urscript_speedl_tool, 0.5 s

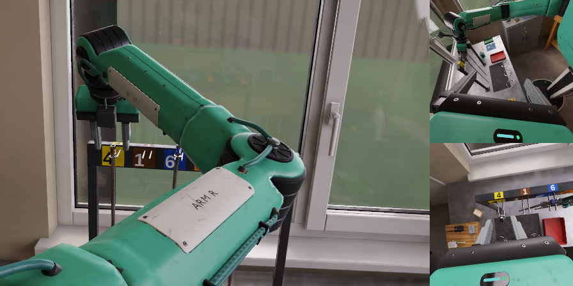R -180 302 874, -3 91 41, 100 0 7, 42. L -515 131 644, 82 56 -4, -30 36 -88, 110. Camera 1656, 2 31 95, 100 -7 0

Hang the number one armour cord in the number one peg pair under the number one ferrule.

speedl(in_tool([-0.001, 0.001, 0.031, 0.00, 0.00, 0.00]), a=5) # right
rq_move(157) # right
speedl(in_tool([0.000, 0.000, 0.000, 0.00, 0.00, 0.00]), a=5) # left
rq_move(0) # left
